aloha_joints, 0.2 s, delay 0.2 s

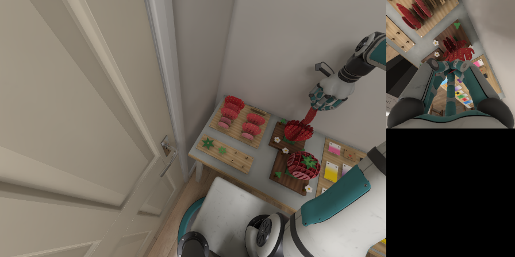R joints 3 22 92 0 66 87, 615 -27 296, 0 0 -100, -1 -100 0, 10, tips 0 -11 146, 10 -3 147, 7 12 147, -7 12 146, -8 -2 149. Torso joints 710. Base. Camera 1 219 831, 44 24 -87, 48 -88 0
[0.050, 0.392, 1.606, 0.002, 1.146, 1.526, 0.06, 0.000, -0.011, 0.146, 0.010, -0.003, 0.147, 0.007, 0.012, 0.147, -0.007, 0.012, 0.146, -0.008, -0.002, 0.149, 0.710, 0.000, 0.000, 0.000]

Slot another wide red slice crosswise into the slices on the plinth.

[0.057, 0.402, 1.617, 0.001, 1.129, 1.522, 0.00, 0.000, -0.008, 0.144, 0.006, 0.000, 0.144, 0.004, 0.007, 0.144, -0.005, 0.007, 0.144, -0.002, 0.003, 0.146, 0.710, 0.000, 0.000, 0.000]
